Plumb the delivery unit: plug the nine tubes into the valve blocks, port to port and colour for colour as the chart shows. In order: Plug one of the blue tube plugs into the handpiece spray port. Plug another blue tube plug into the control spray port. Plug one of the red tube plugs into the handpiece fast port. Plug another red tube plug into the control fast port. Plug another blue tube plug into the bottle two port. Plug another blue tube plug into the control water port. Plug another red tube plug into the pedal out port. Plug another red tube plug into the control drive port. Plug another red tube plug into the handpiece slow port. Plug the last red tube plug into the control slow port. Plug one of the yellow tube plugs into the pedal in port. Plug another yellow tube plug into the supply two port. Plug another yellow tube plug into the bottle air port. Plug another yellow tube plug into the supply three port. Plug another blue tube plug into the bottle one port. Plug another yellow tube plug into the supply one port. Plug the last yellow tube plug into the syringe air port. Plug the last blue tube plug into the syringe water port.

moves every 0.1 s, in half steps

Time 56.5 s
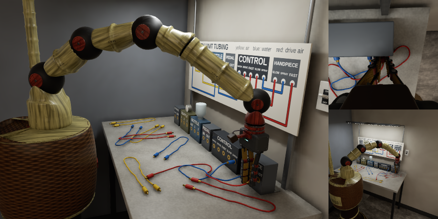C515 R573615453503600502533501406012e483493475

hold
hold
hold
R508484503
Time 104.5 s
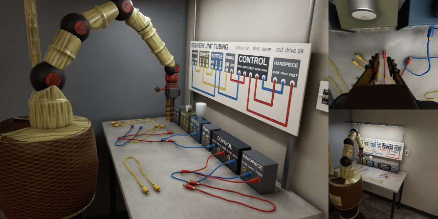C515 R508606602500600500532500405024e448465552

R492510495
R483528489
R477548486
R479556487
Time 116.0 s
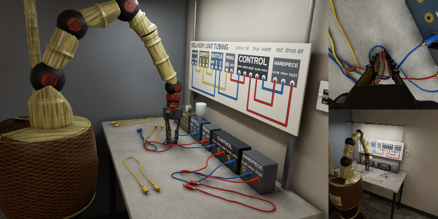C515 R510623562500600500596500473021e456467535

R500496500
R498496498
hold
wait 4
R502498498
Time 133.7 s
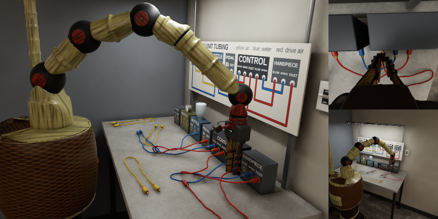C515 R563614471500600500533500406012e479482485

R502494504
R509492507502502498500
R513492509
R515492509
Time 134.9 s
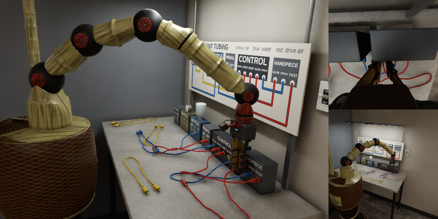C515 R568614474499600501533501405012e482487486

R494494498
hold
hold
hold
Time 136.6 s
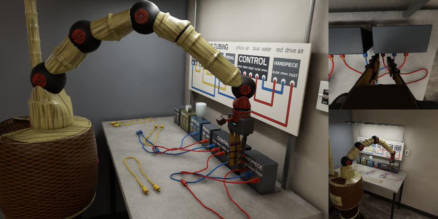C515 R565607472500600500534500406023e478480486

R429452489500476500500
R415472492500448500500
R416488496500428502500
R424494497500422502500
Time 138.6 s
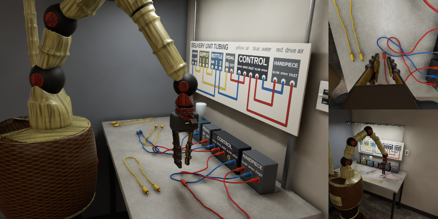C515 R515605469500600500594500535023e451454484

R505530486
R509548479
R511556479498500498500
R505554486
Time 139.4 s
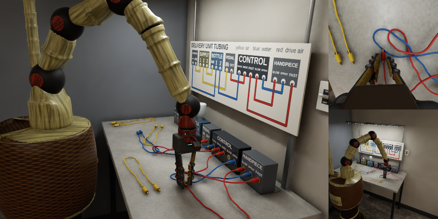C515 R518623464500600500594500535023e461466479

R498500502
hold
R496496500500500500476
hold
hold
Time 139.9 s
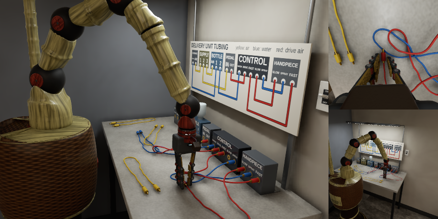C515 R518623464500600500594500535023e461467479

hold
hold
hold
hold
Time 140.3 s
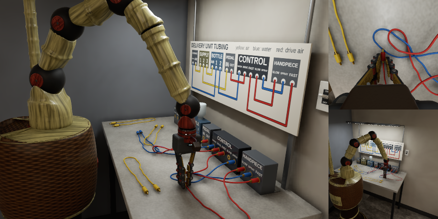C515 R518623464500600500594500535014e461467479

hold
hold
hold
hold
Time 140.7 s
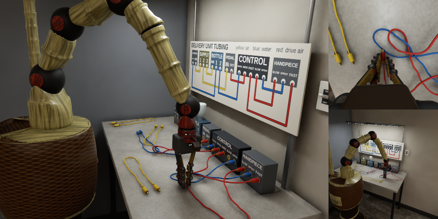C515 R518623464500600500594500535013e461467479

hold
R498478502
R498456502500502500500
R500428502500514500500
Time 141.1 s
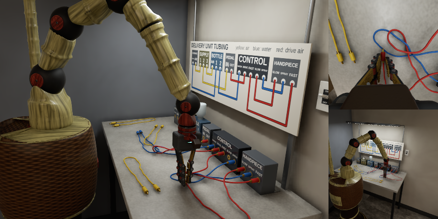C515 R518620464500600500594500535013e459464480

R500416506500532500500
R517420521500552500500
R533436540502566500500
R546460551502572500500
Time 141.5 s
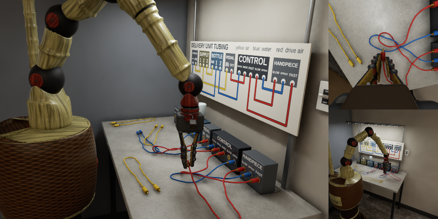C515 R521604468501600500600499501013e453456484

R550480555502572500500
R548490553502574500500
R548490553502574500500
R546490553502574498500
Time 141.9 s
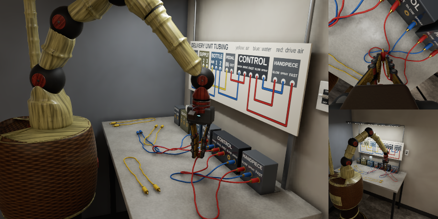C515 R532602480500600500586500449013e458458490

R550494557502574498500
R556502558502572498500
R560514556502568500500
R553530542502552498500
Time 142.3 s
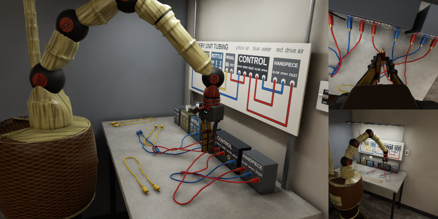C515 R544603492500600500549500413013e465464496

R542540527500534498500
R529538516500518498500
R523530508
R517520507
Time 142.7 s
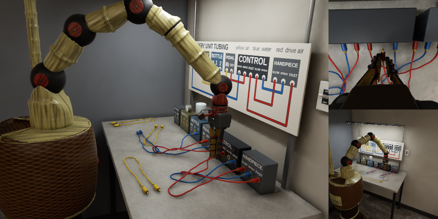C515 R553611496500600500534500406013e472472498

R512512505
R508504503
hold
hold
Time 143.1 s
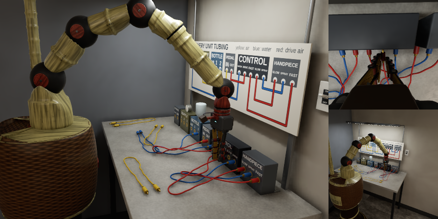C515 R555613496501600500534500406013e474475498

hold
hold
hold
hold
R502494506500502502500
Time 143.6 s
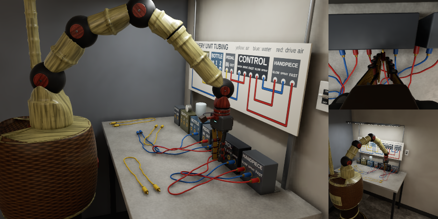C515 R555613496501600500534499406013e474475498

R509494509500502504500
R513492509
R517492507
R515492507
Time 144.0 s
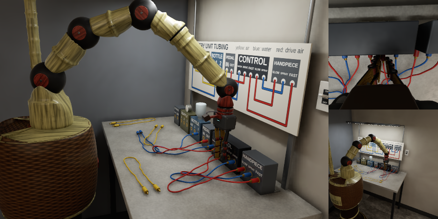C515 R557613498499600500533500406013e476477499

R517494507
R521496509
R525496510
R523496510
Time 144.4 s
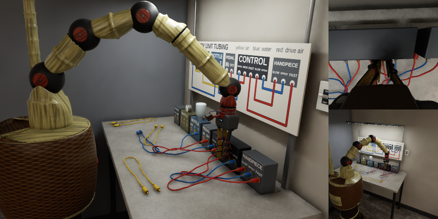C515 R560613499498600500533500406013e478480499

R513496507
R504496504
R496496500
R494496500
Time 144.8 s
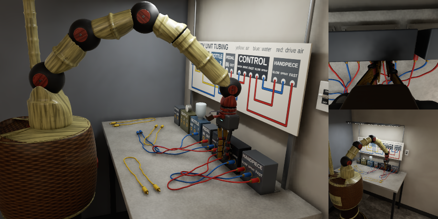C515 R560613499498600500533500406013e478479500

R494496500
hold
hold
hold
hold
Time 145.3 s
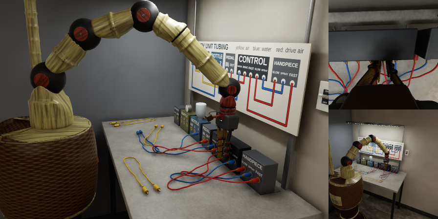C515 R560613499499600500533500406013e477478499

hold
R494496500500500500511
hold
hold
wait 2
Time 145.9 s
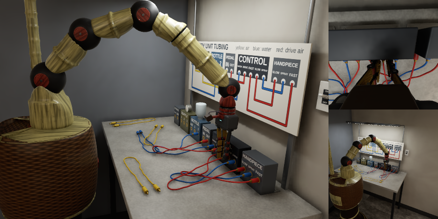C515 R559613499499600500533500406019e477478499

hold
hold
hold
R496486500
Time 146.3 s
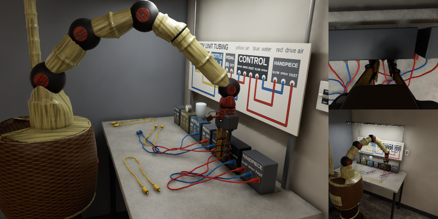C515 R559613499499600500533500406024e477478499

R492466501
R480448495
R461440487500502500500
R440450474500510500500
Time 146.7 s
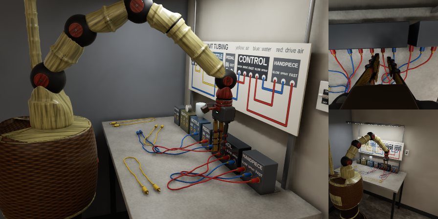C515 R554603496499600500532500405024e472471498

R423468459500524500500
R412484448500538502500
R408490444500546502500
R410492444500554500500
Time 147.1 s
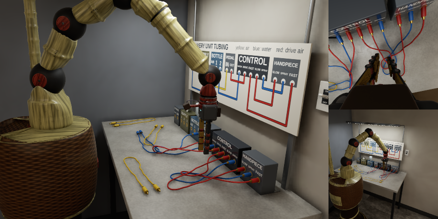C515 R536600485500600500503500400024e460460493

R408494444500558500500
R410494444500562502500
R410496442500566502500
R410500442498566502500
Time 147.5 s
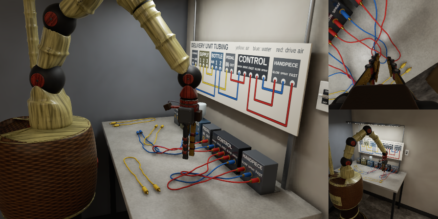C515 R517600473500600501457501409024e449453487

R408504444498564502500
R410506444498562502500
R410508444500560502500
R412510444500554500500
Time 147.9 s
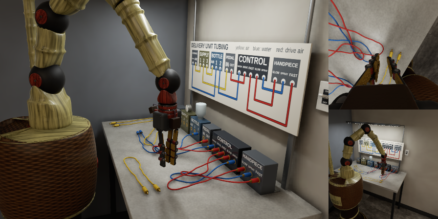C515 R498602461500600501422501437024e440449482

R414512446498546500500
R425512453498536502500
R439512464498524502500
R460508477498512502500
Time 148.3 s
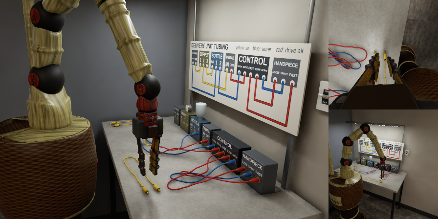C515 R484605451500600501410501457024e434447476

R481500491
hold
hold
hold
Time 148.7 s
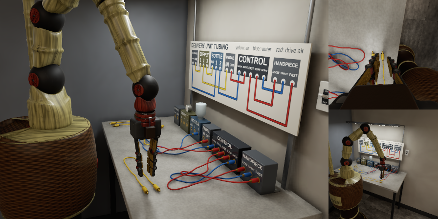C515 R483605451500600500409500458024e433447476

R495512508
R491530519
R488548527
R490556529498498498500
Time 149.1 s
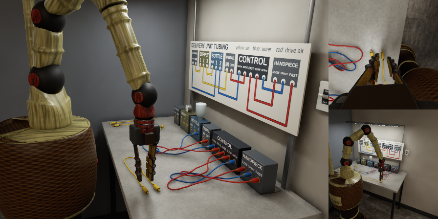C515 R481613454499600500409499458024e437450475

R492554523
R493544513
R496532504
R496522502
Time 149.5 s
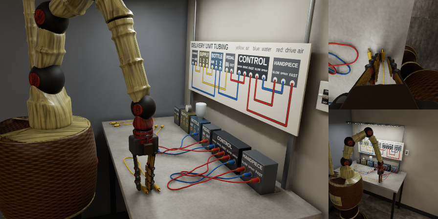C515 R481623457500600499410500457024e443457474

R498508500
R498500500
hold
R498498502500500500476
hold
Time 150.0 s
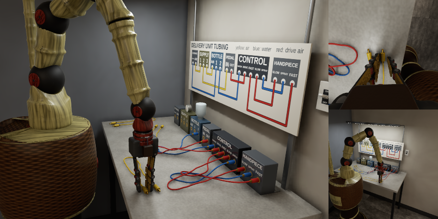C515 R481624457500600499410500457024e444458473

hold
hold
hold
hold
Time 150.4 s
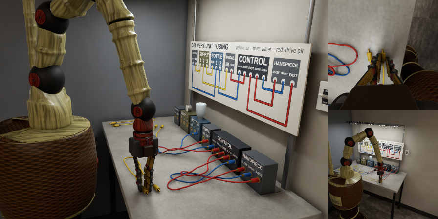C515 R481624457500600499410500457013e444458473

hold
hold
hold
hold
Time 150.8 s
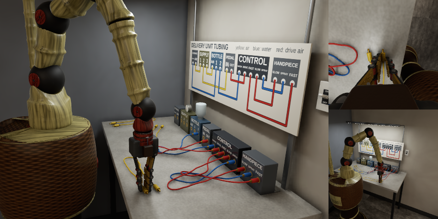C515 R481624457500600499410500457013e444458473

R496474500
R496450500
R498422502500494500500
R501406508500486500500
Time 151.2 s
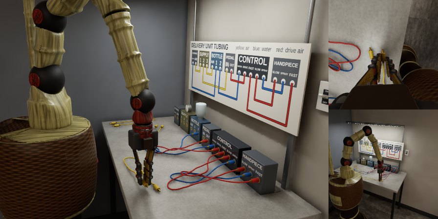C515 R481615457500600499410500456012e438452476

R512408531500476500500
R526424558500472502500
R540454581500466502500
R549480595500462500500
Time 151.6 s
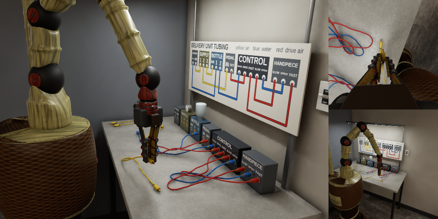C515 R486599467500600498421499439012e430443486

R551494603502460500500
R549496603502458500500
R549496603502454498500
R547496603502452498500
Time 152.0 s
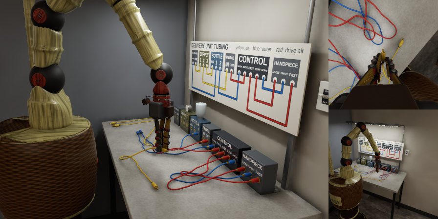C515 R497599488501600498443498418012e435445495

R549494603502452498500
R549496603502452498500
R549496603502452500500
R551496603502452500500
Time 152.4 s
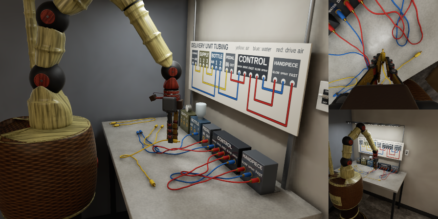C515 R507598510502600498475498403012e440447505

R551496603502454498500
R549496603504456498500
R549494603504458498500
R551498601502460498500
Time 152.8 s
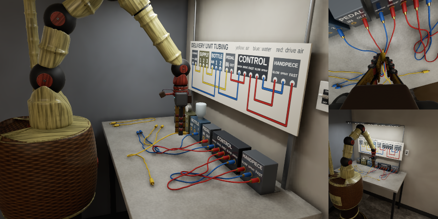C515 R518598531503600499507499400012e446451515

R553512597502464500500
R554526586502468500500
R548546561502476498500
R540558533502484498500
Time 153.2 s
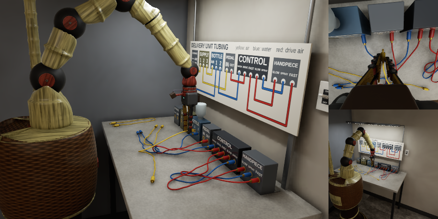C515 R529603549502600499529499404012e456461525

R531554514502490498500
R524542506
R518528503502500498500
R514518503
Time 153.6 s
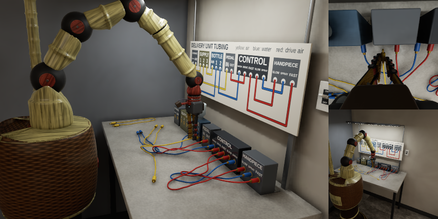C515 R535613552503600500533499406012e463469527

R510508501
hold
hold
hold
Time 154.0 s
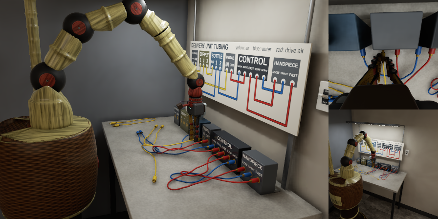C515 R537615552503600500533499406012e464470528

hold
hold
R500496496
hold
R500496496
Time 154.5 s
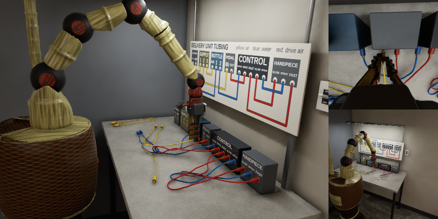C515 R537615552503600500533499406012e464470527

hold
hold
R504494500
R510490499500498502500
R516488501
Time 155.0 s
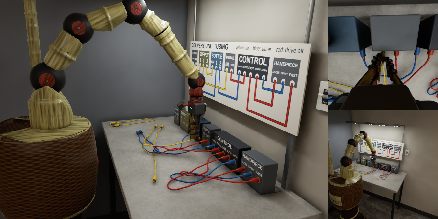C515 R538614552503600500534499406012e465471527

R516492503500500502500
R516496503
R518496503
R522496504
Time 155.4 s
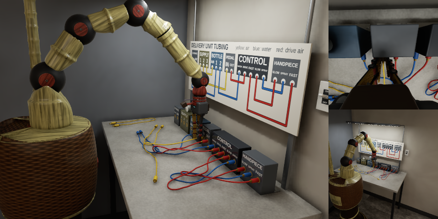C515 R541613553501600500534500406012e467473528

R526496506
R524496506
hold
R506498500
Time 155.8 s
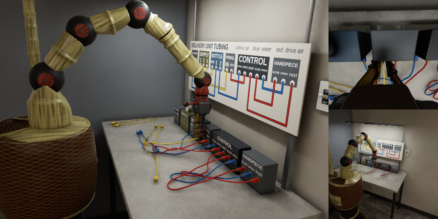C515 R542614554499600499534500406012e468475528

R498498496
R496498496
hold
hold
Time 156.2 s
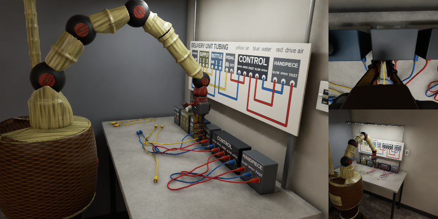C515 R542614554501600500534500406012e467473528

hold
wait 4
R498496496500500500511
hold
hold
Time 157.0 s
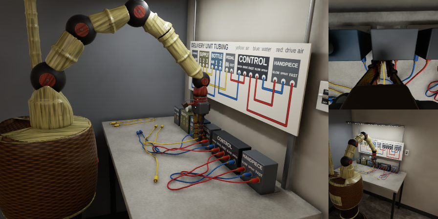C515 R542614554502600500534500406012e467473528

hold
Re512500503
hold
hold
